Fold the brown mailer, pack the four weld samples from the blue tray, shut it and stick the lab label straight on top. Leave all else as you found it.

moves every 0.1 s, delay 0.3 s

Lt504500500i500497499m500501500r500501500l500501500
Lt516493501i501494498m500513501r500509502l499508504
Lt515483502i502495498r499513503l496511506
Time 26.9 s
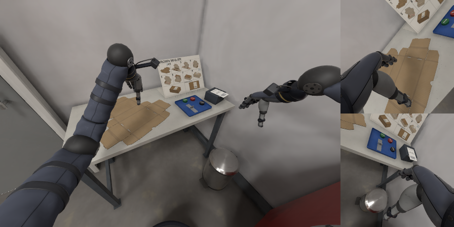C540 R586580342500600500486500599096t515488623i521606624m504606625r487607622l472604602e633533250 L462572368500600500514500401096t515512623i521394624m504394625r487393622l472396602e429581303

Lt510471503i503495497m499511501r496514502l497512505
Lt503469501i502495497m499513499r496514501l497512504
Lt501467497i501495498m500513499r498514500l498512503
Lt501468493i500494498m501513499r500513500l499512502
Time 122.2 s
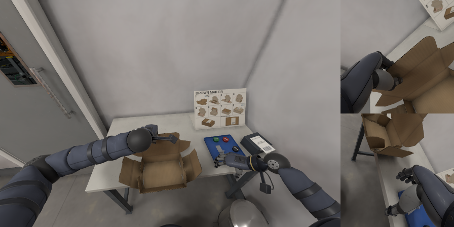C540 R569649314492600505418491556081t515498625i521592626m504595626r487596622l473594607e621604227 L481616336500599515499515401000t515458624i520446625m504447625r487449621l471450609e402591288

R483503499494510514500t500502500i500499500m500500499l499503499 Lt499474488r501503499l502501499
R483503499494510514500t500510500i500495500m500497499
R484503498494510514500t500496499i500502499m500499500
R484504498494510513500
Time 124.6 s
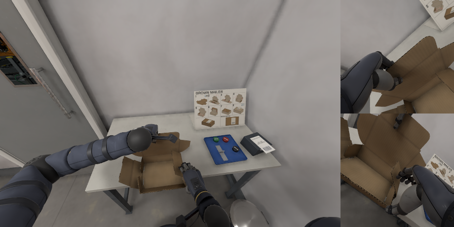C540 R515649304484589543475455586075t515502624i520594626m504592625r487593622l472592608e563623192 L480616336501599515499515401000t515458624i520446625m504447625r488449621l471450608e402591289

R498501514497496499500e517514527
R498501513497497499500e516513528
R498501513497497499500e515512528
R498501514497497499500t500501501e512511527
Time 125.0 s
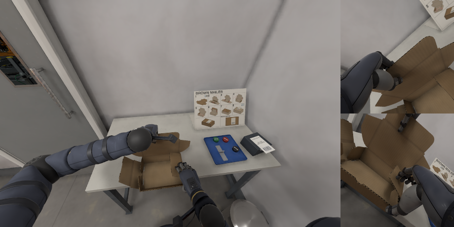C540 R512650307482588544472453583075t515501624i521592626m504592625r487593622l472592608e567625196 L480616336501599515499515401000t515458624i520446625m504447625r488449621l472450608e402591289

R498501513497498499500i500499500e508509524
R499501508498499499500t500503501e504505514
Rt500502501i499500500r500498500l500499500e501501505
Rt500507501i499498500m500498500r500494500l500496501
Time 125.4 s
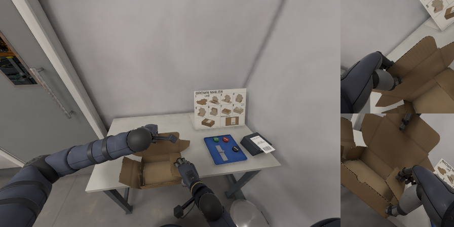C540 R511650312481590539468457584076t515500624i522591626m504592625r487593622l472592608e573630208 L480616336500599515499515401000t515458624i520446625m504447625r488449621l472450608e402591289

Rt500512500i499496500m500497499
R499502502t500518500i499492501m500496500
R495504503498500498500t500517500m500497500
R490506503495500496500t501509500i500494500m500497500r500499500l499503499e493507513
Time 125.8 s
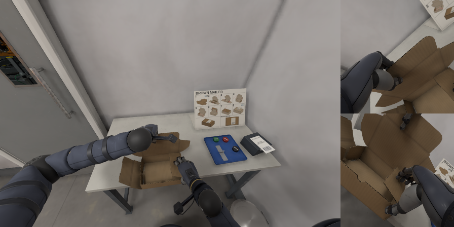C540 R511650313482591538467458584075t515501625i521591626m504591625r487589622l473587610e574631211 L480616336501599515499515401000t515458624i520446625m504447625r488449621l472450608e402591289

R487508503494500495500t501503500i501498500r500497500l499500499e492508518
R487509503493500494500t501501499i501497499m500498500r500496500l499499499e491508520
R487510503492500492500t501500500i501500500l499500499e491509524
R488512502491499490500t501501500i500500499r500497500l499501498e493509530
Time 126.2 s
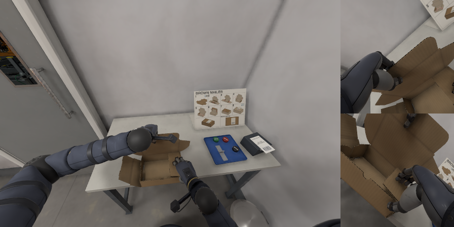C540 R509652314485593534465463586060t514511625i520586626m504586625r487586622l473584610e572633214 L480616336500599515499515401000t514459624i520446625m504447625r488449621l472450608e402591289

R491513502490498488500t501501500i500501500e496509536
R495514502489496487500t501500500e499507540
R501513502489494487500t501501500m500499500r500496500l500500499e504503539
R506511501490492488500t500501500e507500532
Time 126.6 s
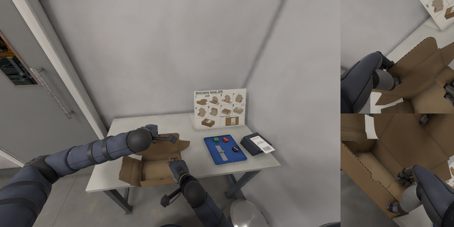C539 R504655314497597524461477589062t514508625i521585625m504585625r487584622l473581611e569636224 L480616336500599515499515401000t514459624i520446625m504447625r488449621l472450608e402591289

R509508498494489493500r500497500e517497519
R511504496497485499500t499495500i500506500m500507500r500507500l500503500e529493508
R512502494499483503500r500510500l500505500e535490505
R511501494500482504500t500494500i500505500m500506500r500510500l500510499
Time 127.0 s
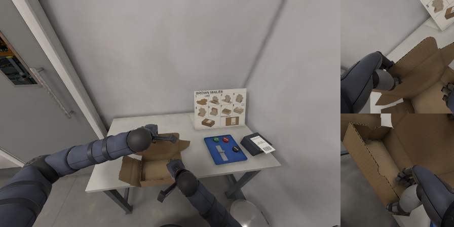C540 R505660314514598511449497586062t516508625i521585626m504584625r487582622l473582609e570638239 L480616336500599515499515401000t514459624i520446625m504447625r488449621l472450608e402591288

R510502495499483503500r500507500l500508499 Li499521489r500504498l501500501
R506501497499490502500
Rl500502499
Rr500499500
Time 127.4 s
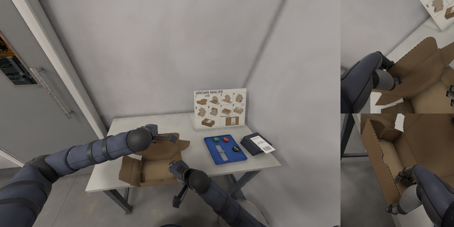C540 R510660311508599513429496571073t515503625i521591626m504591625r488593622l472590609e584634243 L480616336500599515499515401000t514459624i520446625m504447625r488449621l472450608e402591289

R500500500500500500500r500498500 L500500501500500500500
Rr500497500 L500500501
Rr500496500
hold
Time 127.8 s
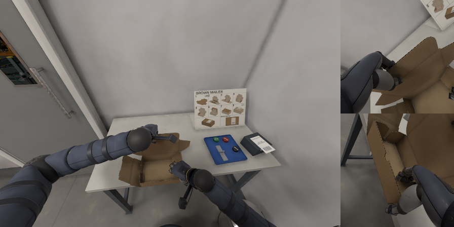C540 R511660311506599513425495566075t515502625i521591626m504591625r488596621l473591608e589632244 L480616336500599515499515401000t515459624i522446625m504447625r487449621l472450609e402591289

Rr499496500
Rr499496500 Li498521490m500504498l499500500
R502501500500498501500r499495501 L500502499
R504500498500494502500 L500504498499500500500
R507501496499489502500r500495501
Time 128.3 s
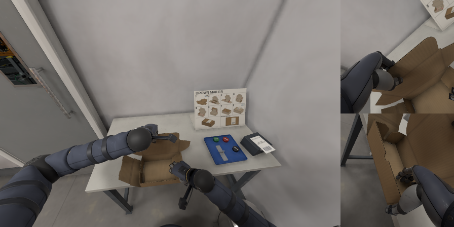C540 R511660310506599514425495566075t515502625i521591626m504591625r488595621l473591609e589632243 L480616336500599515499515401000t515459624i522447625m504447625r487449621l472450609e402591288

R509501495499485503500 L500504499
R510502496499484504500
R510502498498483504500r500496500
R509502500497483504500
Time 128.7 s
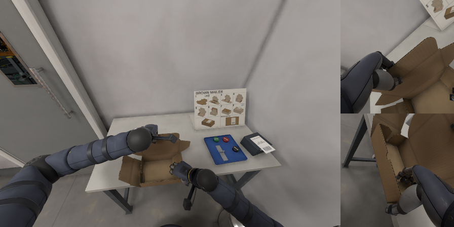C540 R512660310503599514419494559075t515502625i521591626m504591625r487593622l473591609e595629245 L480616336501599514499514401000t514459624i520446625m504447625r487449621l471450609e402591289

R509502502497483504500
R508501505497483504500
R508501507497483503500r501496500
R504502512498483501500
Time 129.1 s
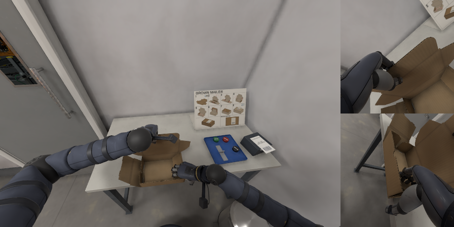C540 R515661308494599511408490537075t515502625i521591626m504591625r487593622l473591609e607620252 L480616336500599514499514401000t514459624i520446625m504447625r487449621l471450609e402591289

R500503517500484497500r501496500
R497503521502484496500
R496503521502485495500
R496502518506488496500r499499500
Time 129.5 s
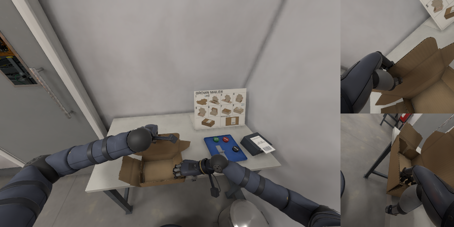C540 R518661311488599506402487513075t515502625i521591626m504592625r488591621l473591609e611613262 L480616336500599514499514401000t514459624i520446625m504447625r487449621l471450609e402591289

R498501514511492498500
R499501510515496500500r500502500 L500504500
R499501507517499502500r500503500
R499500506517500503500
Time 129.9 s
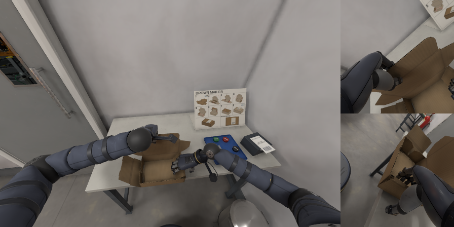C540 R517662319493599509401493491076t515502625i521592626m504592625r488589621l473591609e606613272 L481616336500599514499514401000t514459624i520446625m504447625r487449621l471450609e403591288

R500500506517500503500i499498500
R500501506517501502500i499497500r500501500
R500501506517501502500
R499500506517500502500
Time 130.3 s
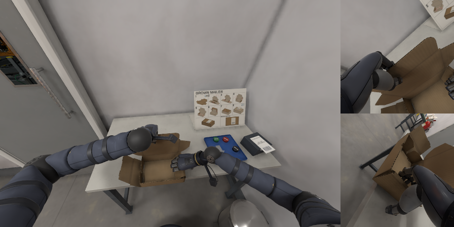C540 R516662324490594532401494486076t515502625i521593625m504592625r488592621l473591608e608613269 L481616336500599514499514401000t514459624i520446625m504447625r487449621l471450609e403591289

R499501506518500503500i500497500
R499501506517500503500
R500501506517500502500
R500501505512500501500
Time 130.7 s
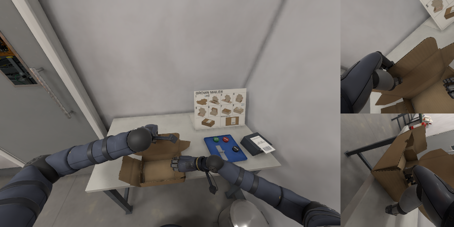C540 R516662327487585552401495485076t515502625i521593625m504592625r488592621l473591608e610614262 L481616336500599514499514401000t514459624i520446625m504447625r487449621l471450609e403591289

hold
R500501501501501500500
Ri501498501
R500501501500500500500
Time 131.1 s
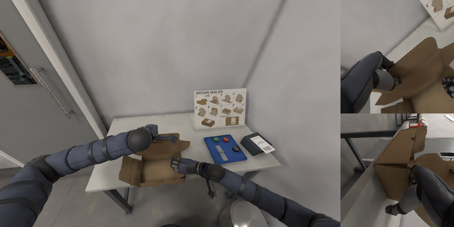C540 R515661330484568572402495483075t515502625i521592625m504592625r488592621l473591608e610616256 L481616336500599514499514401000t514459624i520446625m504447625r487449621l471450609e403591289

hold
hold
Rt500501500i500501500m500498500r500498500l499500500
Rt502517500m500490501r500487500l495500500
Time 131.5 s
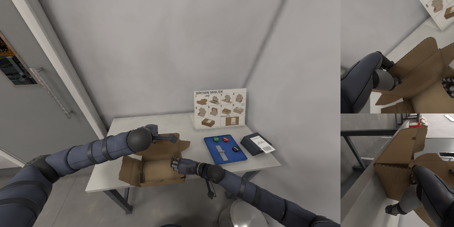C540 R515661330484567573401495484075t515502625i521592626m504592625r488592621l473591608e610617255 L481616336500599514499514401000t514459624i520446625m504447625r487449621l471450609e403591289

Rt503526501m499494503r497491501l498488503
Rt502521501i500491500m499489499r497487499l498488503
Rt501518500i500487501m499488499r498487498l499488502
Rt501516499m500487498r500488498l498492501
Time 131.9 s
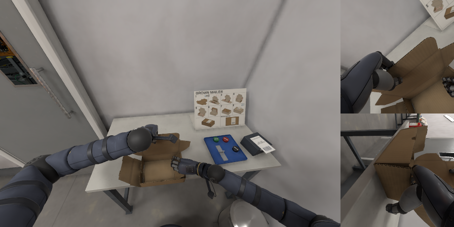C540 R515661330484567573401495484064t516510625i521593626m504586626r487585622l471588610e610617255 L480616336500599514499514401000t514459624i520446625m504447625r487449621l471450609e403591289

Rm500489498r501490499l497495501
Rm501488496r502491499l497498500
Rt501507498i500495500m501488496r501492499l499498500
Rt500508498i500495500m501488496r501491499l501496500
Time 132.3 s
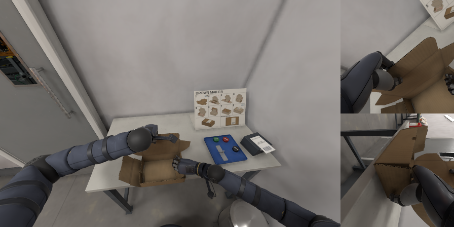C540 R515661330484567573401495484029t518535625i521583626m503575626r485570620l470570613e610617255 L481616336500599514499514401000t514459624i520446625m504447625r487449621l471450609e403591289

R500500500t499507497m501489496r501491498l502495500
Rt498507497m501490497r502491498l501497500
Rt497507497m500491498 Lt501474488r501503499l499501500
Rt497511496m500494499
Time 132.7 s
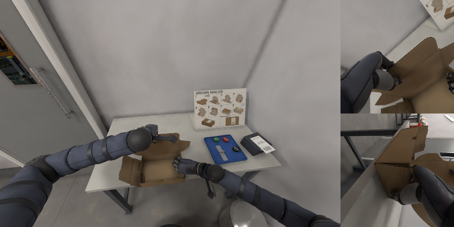C540 R515662330485567573401495484019t518537625i521577627m504566623r486562620l468567613e610617255 L481616336500599514499514401000t514459624i520446625m504447625r487449621l471450609e403591289

Rt498498500i500490499m500506503r500504502l504488496
R500501500
R501504500i500490499
R502507501i500497499l501501499
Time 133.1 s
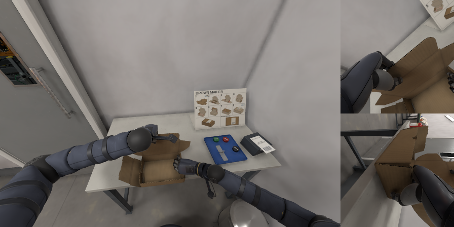C540 R515662330485567573401495484016t517538624i521576627m504562623r487560620l469564613e609617255 L481616336500599514499514401000t514459624i520446625m504447625r488449621l471450609e403591289

R502508501t500508498i500496499m500498500r500499500l502508499
R502510500t501514495i500494498m500496499
R502509500t502516494i500491498m500495499r500498499
R502509500i500492498m500497499r500498499l500502500
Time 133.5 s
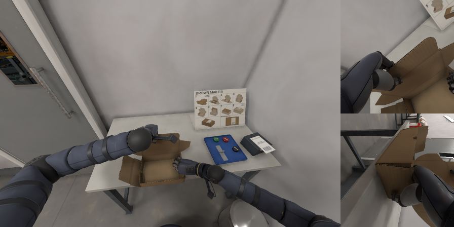C540 R515662330484566573402495483017t515535624i521567626m504567625r487563622l470557610e610617255 L481616336500599514499514401000t514459624i520446625m504447625r488449621l471450609e403591289

Rt503515495i500492498l500499500 Ll501500499
Rl500499500
R502508500
R502504500
R502500500
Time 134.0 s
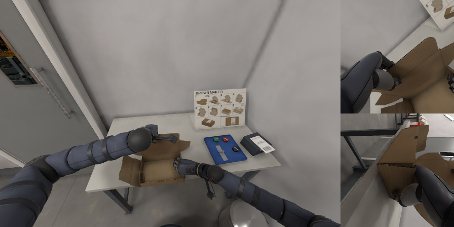C539 R515663330485567573401494484012t514538624i521565625m504564625r487562621l473563609e609617255 L481616336500599514499514401000t514459624i520446625m504447625r488449621l471450609e403591289

R501500500
Ri499491498m500497499
hold
hold
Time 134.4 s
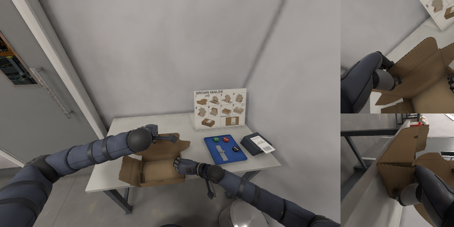C540 R516663330485568572401495485010t515539624i521565625m504564625r487563621l473562609e609617255 L481616336501599514499514401000t514459624i520446625m504447625r488449621l471450609e403591289

hold
R501503500t503518493i500490497m500496499r501498499
R501504500t504524490i500486496m500494498r501497499l500499500
R501506500t504525489i499486495
R501508500i499486495
R501510499l500499500
R501511500m500494498
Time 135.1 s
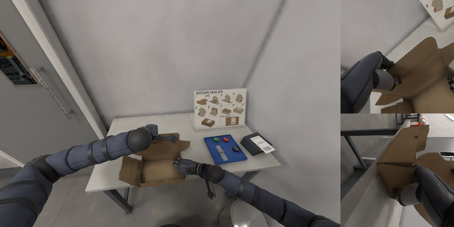C540 R516663330485567573401495484009t515540624i521564625m504563625r488562621l473562609e609617255 L481616336501599514499514401000t514459624i520446625m504447625r488449621l471450609e403591289

R501512500
Rt504526488
hold
hold
hold
